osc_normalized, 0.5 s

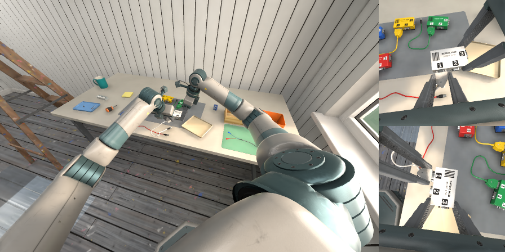R 638 -358 902, 23 20 -95, 64 -77 0, 59. L 658 -268 906, 32 -39 -86, -76 -64 0, 32. Camera 124 -49 1412, 58 -40 -71, -56 -83 0

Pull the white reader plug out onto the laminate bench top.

[0.013, -0.021, -0.001, -0.001, -0.017, -0.037, 0.23, -0.023, 0.031, 0.000, 0.000, 0.000, 0.000, 1.00]
